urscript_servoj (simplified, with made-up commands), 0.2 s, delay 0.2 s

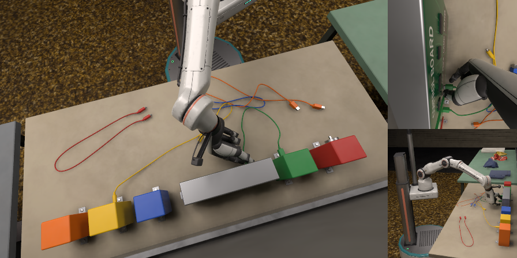R joints 44 58 53 10 78 65, 740 -409 878, 75 54 -39, -32 -23 -92, 11, tips 34 54 177, 30 111 183, 9 61 105, -14 57 94, -30 56 84. Torso joints 479. Base. Camera 743 -598 1510, -29 16 -94, 60 80 -4
servoj([0.7659, 1.0187, 0.9292, 0.1814, 1.3647, 1.1420])
rq_move(235)
set_thumb([0.034, 0.054, 0.177])
set_index([0.030, 0.111, 0.183])
set_middle([0.009, 0.061, 0.105])
set_ring([-0.014, 0.057, 0.094])
set_little([-0.030, 0.056, 0.084])
set_torso([0.479])
set_base([0.000, 0.000, 0.0000])

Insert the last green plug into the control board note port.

servoj([0.7607, 1.0205, 0.9177, 0.1867, 1.3643, 1.1446])
rq_move(196)
set_thumb([0.045, 0.038, 0.179])
set_index([0.032, 0.112, 0.182])
set_middle([0.009, 0.062, 0.105])
set_little([-0.030, 0.056, 0.085])
set_base([0.000, 0.000, -0.0006])
